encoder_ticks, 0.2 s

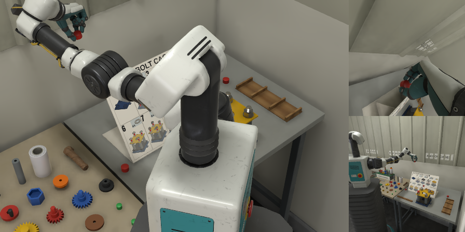R joints 77 26 25 -41 -87 55, 544 -627 414, -18 -19 -96, 6 -98 18, 20, tips 17 28 126, 19 63 125, 1 62 124, -10 41 66, -21 39 60. Torso joints 454. Base. Camera -143 579 1237, 22 -72 -66, -96 -27 -2
2921,2340,2334,1587,1054,2676,20,17,28,126,19,63,125,1,62,124,-10,41,66,-21,39,60,454,0,0,2048

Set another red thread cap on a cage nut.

2920,2343,2340,1590,1052,2673,5,17,36,125,20,59,124,2,59,123,-10,41,66,-21,39,59,454,-3,-2,2030
